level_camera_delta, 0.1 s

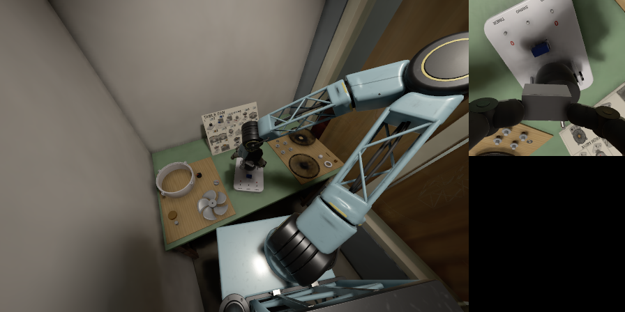R 86 686 511, 7 96 27, -85 -9 52, 41, tips 0 -34 159, 30 95 176, 0 30 161, -30 100 174. Base. Camera 1700, 0 78 62, 100 0 0

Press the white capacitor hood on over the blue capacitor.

R501542500503486502485t500511495i500500500m500483493r500500500 B500500500
